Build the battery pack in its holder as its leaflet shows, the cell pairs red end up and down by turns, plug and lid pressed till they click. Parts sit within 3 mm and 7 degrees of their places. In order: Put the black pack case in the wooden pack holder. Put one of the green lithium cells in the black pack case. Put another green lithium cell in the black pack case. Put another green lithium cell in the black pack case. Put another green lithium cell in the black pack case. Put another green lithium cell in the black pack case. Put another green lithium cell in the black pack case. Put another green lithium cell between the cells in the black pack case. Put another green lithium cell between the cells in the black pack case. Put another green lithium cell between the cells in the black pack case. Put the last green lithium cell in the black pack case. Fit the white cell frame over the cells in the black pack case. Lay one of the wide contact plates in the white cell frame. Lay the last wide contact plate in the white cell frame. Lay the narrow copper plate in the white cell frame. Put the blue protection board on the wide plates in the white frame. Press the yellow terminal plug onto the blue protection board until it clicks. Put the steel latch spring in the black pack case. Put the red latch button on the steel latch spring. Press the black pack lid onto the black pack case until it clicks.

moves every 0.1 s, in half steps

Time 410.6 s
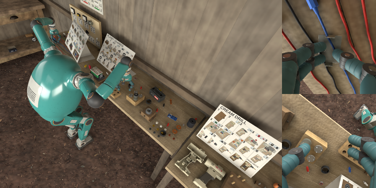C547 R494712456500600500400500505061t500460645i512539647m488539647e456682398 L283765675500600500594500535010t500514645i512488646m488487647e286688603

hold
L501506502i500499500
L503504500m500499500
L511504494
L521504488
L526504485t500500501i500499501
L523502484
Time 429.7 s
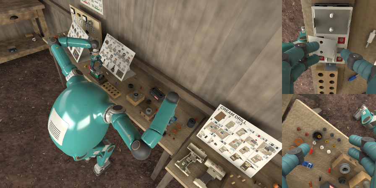C547 R558712388500600500400500504063t500460645i512539647m488539647e521682329 L425743541501599490572506570033t500527645i512477646m488477646e351684532

Lt500497500i500503500
Lt500498501m500502501
Lt500497501i500504501m500504501
Lt500496500
Lt500495500i500505500m500505500
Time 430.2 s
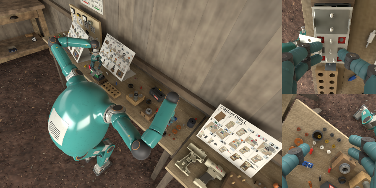C547 R558712388500600500400500504063t500460645i512539647m488539647e521682329 L425743541501599490572506570024t500522645i512482647m488481647e351684532

Lt500495500i500506500m500506500
Lt500496500i500506499m500506499
Lt500495500i500506500m500506500
Lt500495500i500505500m500506500
Lt500495500i500505500m500505500
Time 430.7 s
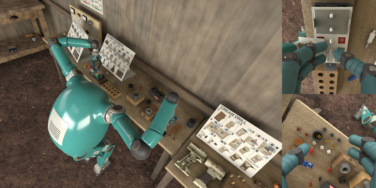C547 R558712388500600500400500504063t500460645i512539647m488539647e521682329 L425743541501599490572506570008t500515645i512490647m488489647e351684532

Lt500495500i500505500m500506500
Lt500495500i500505500m500506500
Lt500495500
Lt500495500
Lt500499500m500502499
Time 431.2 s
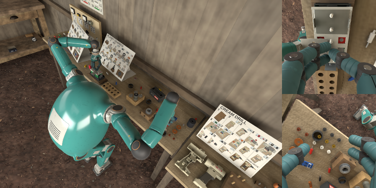C547 R558712388500600500400500504063t500460645i512539647m488539647e521682329 L425743541501599490572506570000t500508645i512495647m488495647e351684532

Lt500497498i500504498m500504498
Lt500497498
hold
Lt500498500i500502500m500502500
E502499
Lm500501499 E519491
